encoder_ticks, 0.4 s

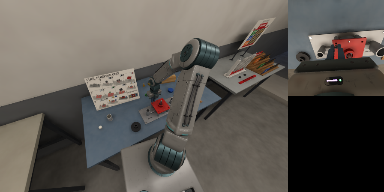R joints 42 33 34 121 -32 35 5, 473 -100 107, 0 0 -100, 17 -98 0, 10. Torso joints 600. Base. Camera -2 127 759, 63 -19 -75, -29 -96 0
2525,2428,2436,3424,1678,2443,2108,10,600,0,0,2048

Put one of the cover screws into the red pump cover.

2513,2441,2422,3425,1667,2428,2117,0,600,0,0,2048
